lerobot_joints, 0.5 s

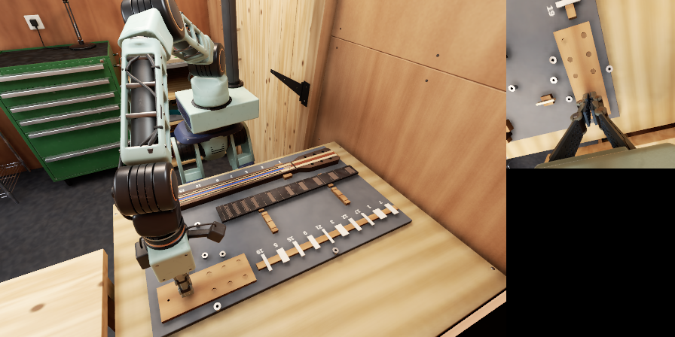R joints 35 58 18 65 -18 60 -103, 602 -278 50, 0 0 -100, 100 -5 0, 2. Torso joints 397. Base. Camera 879 -261 561, -69 35 -64, 46 89 -1
{"j1.pos": 35.3, "j2.pos": 57.6, "j3.pos": 17.9, "j4.pos": 65.0, "j5.pos": -17.7, "j6.pos": 59.9, "j7.pos": -103.4, "grip.pos": 2, "t1.pos": 397.1, "forward.pos": 0.0, "left.pos": 0.0, "turn_left.pos": 0.0}

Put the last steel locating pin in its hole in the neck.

{"j1.pos": 33.8, "j2.pos": 45.6, "j3.pos": 18.8, "j4.pos": 82.8, "j5.pos": -16.7, "j6.pos": 54.3, "j7.pos": -97.5, "grip.pos": 0, "t1.pos": 397.1, "forward.pos": 0.0, "left.pos": -0.1, "turn_left.pos": 0.0}
